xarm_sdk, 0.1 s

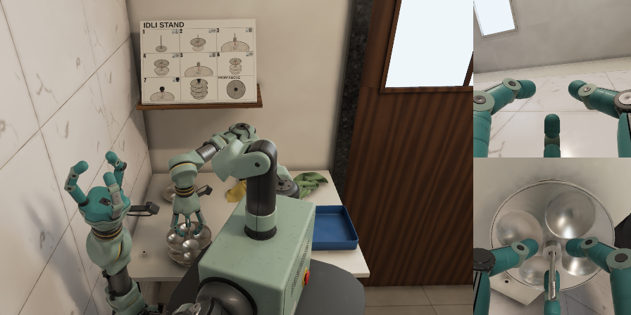R 355 -239 115, 0 0 -100, -54 84 0, 34, tips 0 -25 147, 22 12 146, -22 12 147. L 262 162 610, -26 13 96, 4 -99 15, 40, tips 0 28 146, 24 -14 147, -24 -14 146. Base. Camera -175 584 959, 34 -79 -51, -92 -39 -2
right.set_servo_cartesian([355.4, -238.5, 114.9, 179.9, 0.2, -147.4])
right.set_gripper_position(204)
right.move_thumb(0.0, -25.1, 147.0)
right.move_index(21.5, 12.3, 146.5)
right.move_middle(-21.9, 12.4, 147.0)
left.set_servo_cartesian([262.0, 161.7, 609.7, 8.9, 14.5, -175.5])
left.set_gripper_position(238)
left.move_thumb(0.0, 27.9, 146.3)
left.move_index(24.2, -14.0, 146.5)
left.move_middle(-24.2, -13.9, 146.4)
base.move(0.0, 0.0, 0.0)

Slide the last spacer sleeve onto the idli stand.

right.set_servo_cartesian([358.3, -236.9, 171.5, 179.9, 0.2, -147.3])
right.move_index(21.0, 12.6, 146.6)
right.move_middle(-21.8, 12.4, 147.1)
left.set_servo_cartesian([261.9, 162.0, 609.8, 8.9, 14.5, -175.5])
left.set_gripper_position(241)
left.move_thumb(0.0, 28.2, 147.1)
left.move_index(23.7, -13.9, 146.5)
left.move_middle(-24.4, -14.1, 146.5)
